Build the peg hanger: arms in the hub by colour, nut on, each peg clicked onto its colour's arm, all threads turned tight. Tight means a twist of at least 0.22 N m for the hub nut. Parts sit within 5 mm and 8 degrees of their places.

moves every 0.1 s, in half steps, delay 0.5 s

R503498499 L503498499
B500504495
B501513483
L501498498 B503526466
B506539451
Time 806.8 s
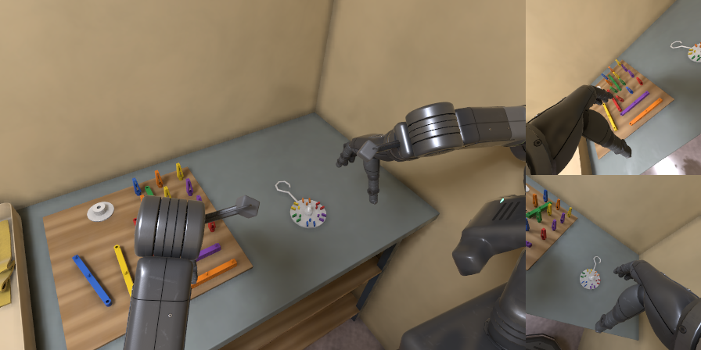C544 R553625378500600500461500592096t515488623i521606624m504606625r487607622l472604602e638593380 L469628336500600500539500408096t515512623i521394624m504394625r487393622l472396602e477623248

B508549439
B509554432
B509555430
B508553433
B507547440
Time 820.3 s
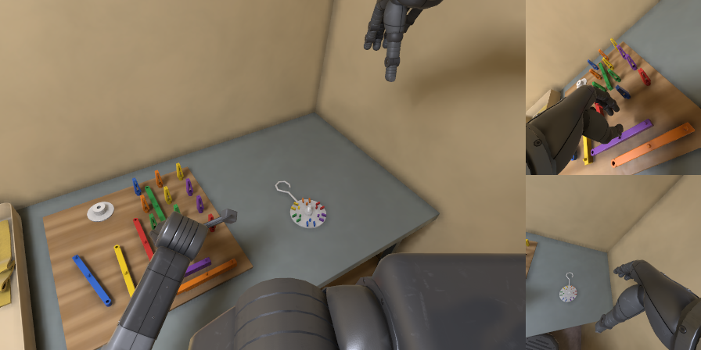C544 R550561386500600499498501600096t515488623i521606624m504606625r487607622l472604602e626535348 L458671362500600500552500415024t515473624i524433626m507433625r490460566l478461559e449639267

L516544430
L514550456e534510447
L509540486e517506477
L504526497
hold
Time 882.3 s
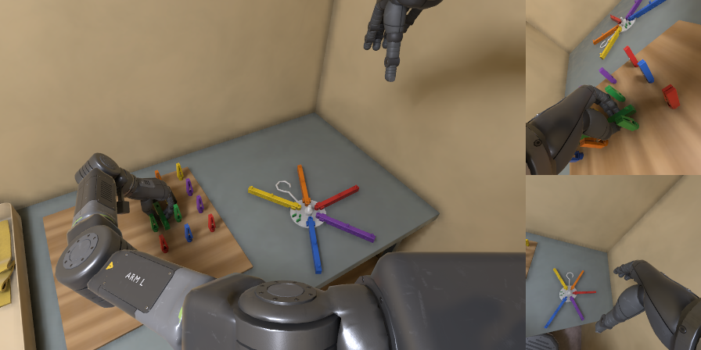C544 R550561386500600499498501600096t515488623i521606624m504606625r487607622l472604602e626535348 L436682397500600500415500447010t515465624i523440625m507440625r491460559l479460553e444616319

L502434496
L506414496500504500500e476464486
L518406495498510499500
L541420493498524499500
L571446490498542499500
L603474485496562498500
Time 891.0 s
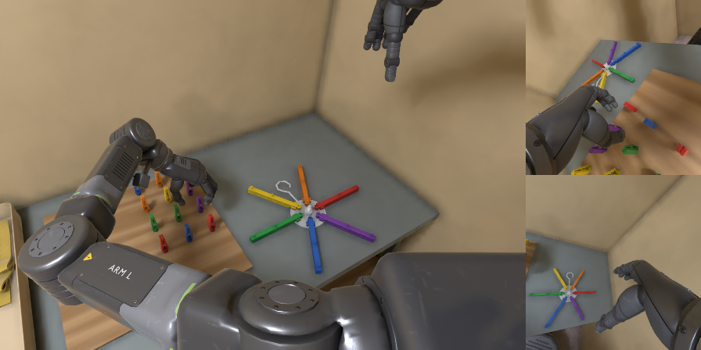C544 R550561386500600499498501600096t515488623i521606624m504606625r487607622l472604602e626535348 L459660393500600501403500475046t515484624i524423625m506423625r490460566l478461560e437605313

L386498512502412501500
L386498512500414500500e498486499
L389498514500416500500
L396500513500420500500
L413514512499430502500
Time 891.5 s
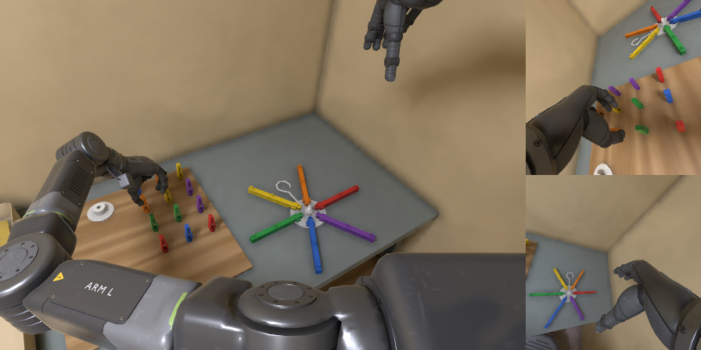C544 R550561386500600499498501600096t515488623i521606624m504606625r487607622l472604602e626535348 L431660396500600500444500417046t515484624i524423625m506423625r490460566l478461560e432601303

L434528508499446502500
L461546503499466502500
L481550502501482503500
L496540500
L503522499
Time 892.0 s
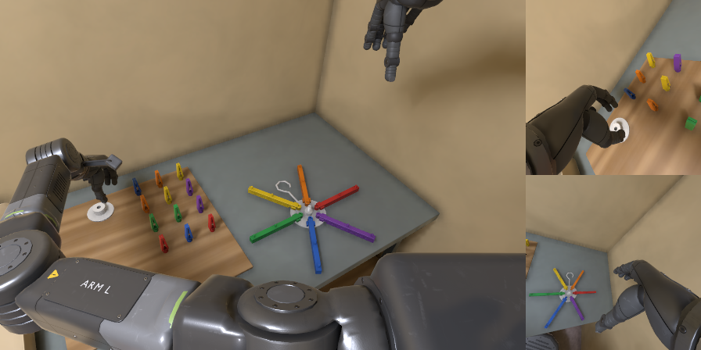C544 R550561386500600499498501600096t515488623i521606624m504606625r487607622l472604602e626535348 L403661400501600500513500401046t515484624i524423625m506423625r490460566l478461560e431599304

L504508497
hold
hold
hold
hold
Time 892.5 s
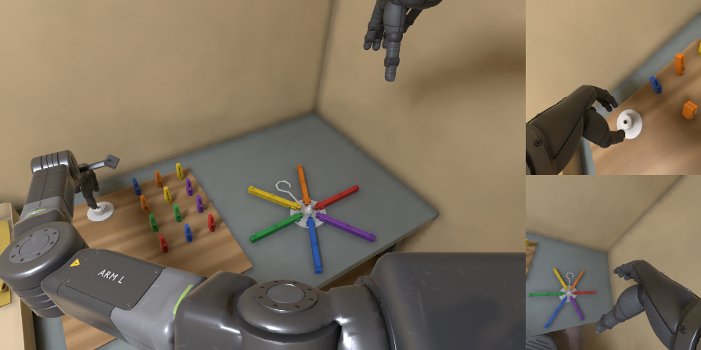C544 R550561387500600499498501600096t515488623i521606624m504606625r487607622l472604602e626535348 L392670401500600500539500408046t515484624i524423625m506423625r490460566l478461560e435603310

hold
L505494498
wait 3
L504500497
L505508498
L505522498
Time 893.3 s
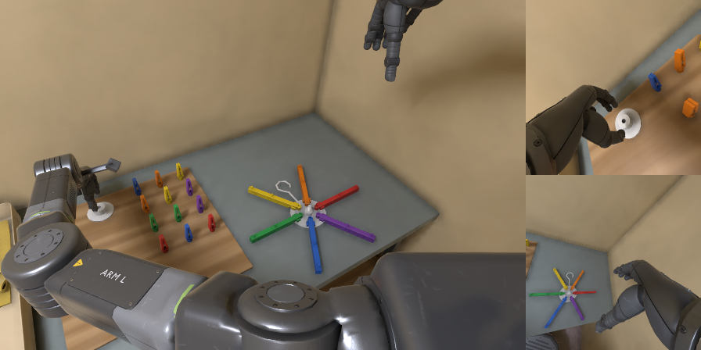C544 R550561386500600499498501600096t515488623i521606624m504606625r487607622l472604602e626535348 L392672401500600500539501408046t515484624i524423625m506423625r490460566l478461560e435604310

L505532498t500497500i500503500m500502500
L502536496t500491500i500508500m500508500
L503532499500500500500t500498500i500501500m500501500
L503520499t500494499i500502499m500502499r500500498l501500499
Lt500498500i500504500m500503500r499500500l501500500
L502498496t500496500i500505500
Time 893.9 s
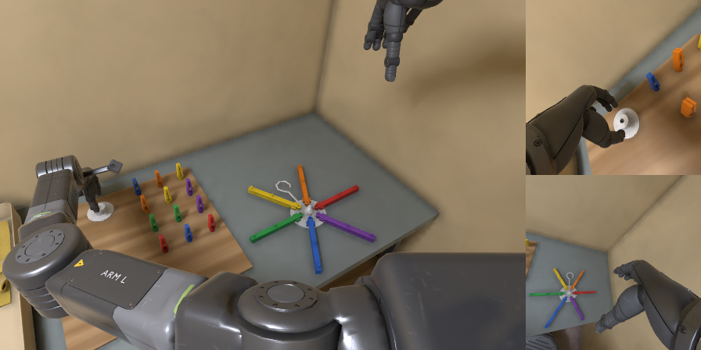C544 R550561386500600499498501600096t515488623i521606624m504606625r487607622l472604602e626535348 L393674401500600500539501408046t515484624i524423625m506423625r490460566l478461560e435605311

Lr500500501
Lt500501500i499500500m500499500
Lt500496499i500502499m500502499r500500499l500500499
Lt501491498i499505499m500504499r500500497l500500497
Lt501489498i500506499m500506499
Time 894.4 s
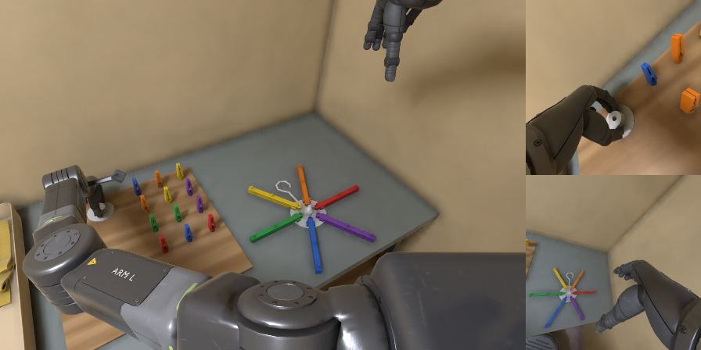C544 R550561387500600499498501600096t515488623i521606624m504606625r487607622l472604602e626535348 L393681401500600500539500408034t515477624i524428625m506428625r490460565l479461559e438609314

Lm500504499r500500497l501500497
L504492497m500504499r500500497l501499497
L504484497t501490498i499506499m500505499
L506462496r500500497l500500498
L512434497r500500497l500500498
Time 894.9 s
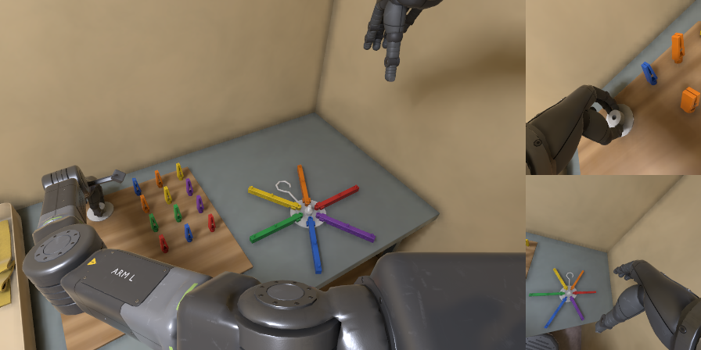C544 R550561386500600499498501600096t515488623i521606624m504606625r487607622l472604602e626535348 L393681401500600500539500408026t515473624i524432625m506432625r490460564l479461558e438609313

L534412498
L564406500r500499498l500499498
L601422502e475454459
L634450502498502499500
L655476505r500499499l500499499
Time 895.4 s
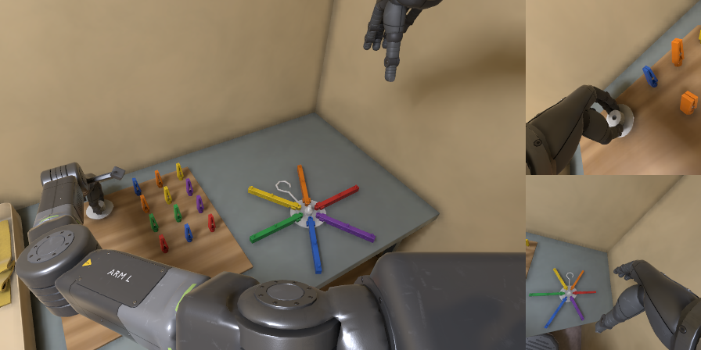C544 R550561387501600499498501600096t515488623i521606624m504606625r487607622l472604602e626535348 L393677401500600500539500408025t515473624i524433625m506432625r490460560l479460554e437607312

L666490506
L666496504
L669498503501502498500r499499499
L669498503e517520539
L666498504
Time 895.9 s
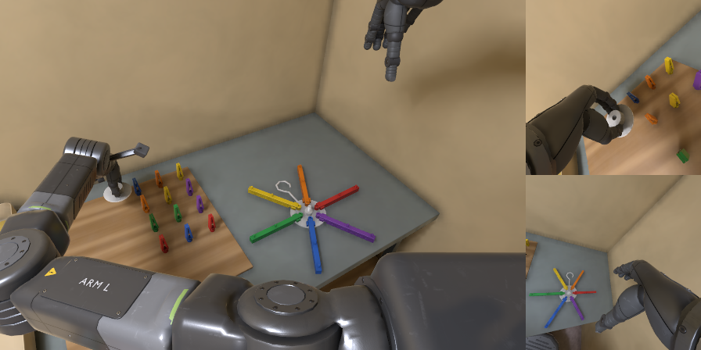C544 R550561386500600499498501600096t515488623i521606624m504606625r487607622l472604602e627534348 L414660402499600500538500408025t515473624i524433625m506432625r490459558l478459552e430597302

L668496505498502499500
L666498504
L664496505
L666498504500502500500e568538585
L664498505e577534585
